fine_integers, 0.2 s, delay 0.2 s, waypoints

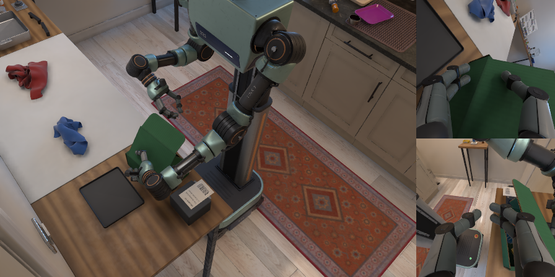R 304 -26 233, -16 86 -49, 98 21 4, 14, tips 0 -16 145, 12 15 146, -12 15 147. L 521 -6 104, -12 -86 -49, -58 -34 74, 56, tips 0 37 146, 12 -36 147, -12 -36 147. Base. Camera 844 720 1281, -42 -43 -80, -77 64 5
30397,-2553,23279,-13622,-17283,-8438,1416,0,-1623,14499,1151,1479,14637,-1152,1527,14693,52092,-579,10399,19715,-7066,2555,5570,0,3720,14578,1152,-3556,14677,-1151,-3565,14653,0,0,0

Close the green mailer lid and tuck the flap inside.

31919,-1644,24037,-13926,-16998,-8638,1549,0,-1644,14506,1151,1510,14648,-1151,1694,14637,51758,-549,10134,19750,-5968,1713,5519,0,3696,14513,1152,-3550,14685,-1152,-3502,14658,18,-13,-2
